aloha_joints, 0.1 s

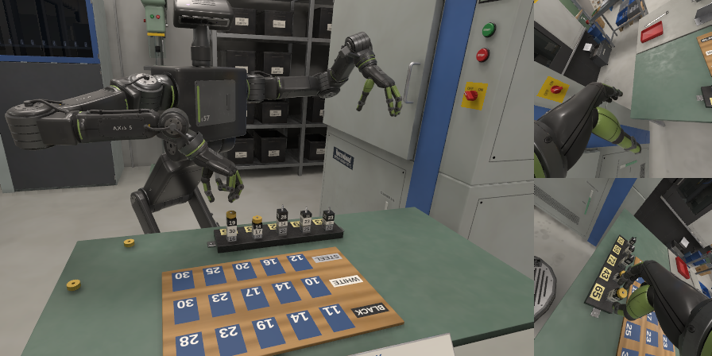R joints 62 74 -67 132 81 -55 0, 366 -190 137, 1 0 -100, 56 83 1, 34, tips 15 22 124, 24 72 125, 7 71 125, -10 40 66, -21 39 60. L joints 93 65 -62 103 76 -90 35, 501 329 336, 0 0 -100, -100 0 0, 96, tips 15 12 123, 21 -106 124, 4 -106 125, -13 -107 122, -28 -104 102. Torso joints 351. Base. Camera 994 -674 480, -65 68 -34, 71 70 3
[1.616, 1.126, -1.078, 1.803, 1.321, -1.565, 0.615, 1.00, 0.015, 0.012, 0.123, 0.021, -0.106, 0.124, 0.004, -0.106, 0.125, -0.013, -0.107, 0.122, -0.028, -0.104, 0.102, 1.073, 1.284, -1.163, 2.299, 1.411, -0.954, 0.002, 0.36, 0.015, 0.022, 0.124, 0.024, 0.072, 0.125, 0.007, 0.071, 0.125, -0.010, 0.040, 0.066, -0.021, 0.039, 0.060, 0.351, 0.000, 0.000, 0.000]

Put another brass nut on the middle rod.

[1.616, 1.125, -1.079, 1.802, 1.320, -1.565, 0.614, 1.00, 0.015, 0.012, 0.123, 0.021, -0.106, 0.124, 0.004, -0.106, 0.125, -0.013, -0.107, 0.122, -0.028, -0.104, 0.102, 0.994, 1.478, -1.173, 2.355, 1.476, -0.833, -0.122, 0.35, 0.015, 0.022, 0.124, 0.023, 0.072, 0.125, 0.007, 0.071, 0.125, -0.010, 0.040, 0.066, -0.021, 0.039, 0.060, 0.351, 0.000, 0.000, 0.000]
